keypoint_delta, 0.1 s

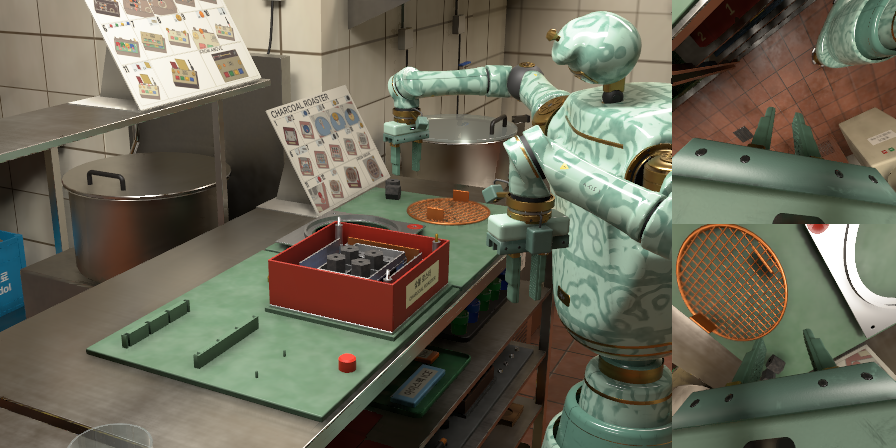R 171 588 2160, 1 100 1, -82 1 -57, 53. L 278 529 1229, 0 100 0, 96 0 27, 25. Base. Camera 1567, 0 32 95, 100 1 0

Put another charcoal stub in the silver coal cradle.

R509472517497501503501501497 L500500500500500499500500499 B500500500
